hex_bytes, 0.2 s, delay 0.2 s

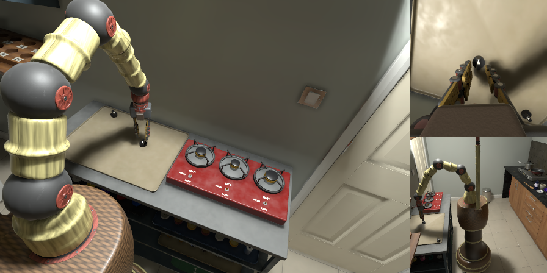R -200 829 861, 0 100 1, -100 0 -10, 32. Base. Camera 912, 10 68 73, 99 -14 0

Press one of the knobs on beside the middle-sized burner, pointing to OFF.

7FF8078F5800800800C1E800800800
